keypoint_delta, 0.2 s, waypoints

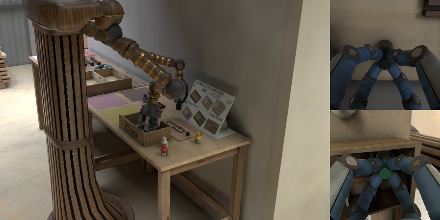R -100 1119 2318, -17 95 -28, -97 -11 24, 19, tips 0 -19 179, 19 0 179, 0 19 179, -19 0 179. L 113 1129 2864, 0 100 0, -98 0 21, 19, tips 0 17 179, 19 0 178, 0 -21 179, -20 0 178. Base. Camera 2045, 0 39 92, 100 -1 0

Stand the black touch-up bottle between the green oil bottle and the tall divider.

R499501498506501503497500504t500499500i501500500m500501500r499500500 L500500500515500498487499503t500487493i484500491m498519490r517502491 B500500500
